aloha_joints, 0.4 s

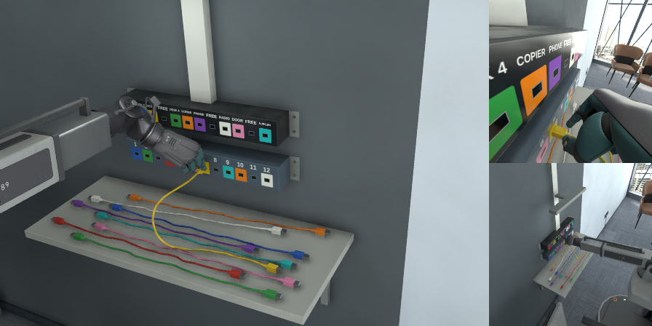R joints -5 85 144 -44 -65 117, 784 -51 164, 50 1 -86, 2 -100 0, 0, tips 11 38 121, 15 66 123, 7 32 69, -8 29 64, -18 31 56. Torso joints 688. Base. Camera -254 -810 820, 76 45 -46, 49 -87 -5
[-0.092, 1.476, 0.144, -0.766, -1.138, 2.041, 0.00, 0.011, 0.038, 0.121, 0.015, 0.066, 0.123, 0.007, 0.032, 0.069, -0.008, 0.029, 0.064, -0.018, 0.031, 0.056, 0.688, 0.000, 0.000, 0.000]

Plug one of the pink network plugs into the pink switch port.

[-0.088, 1.497, 0.082, -0.664, -0.994, 1.820, 0.09, 0.015, 0.028, 0.121, 0.015, 0.071, 0.123, 0.007, 0.032, 0.079, -0.009, 0.030, 0.069, -0.018, 0.031, 0.063, 0.688, 0.000, 0.000, 0.000]
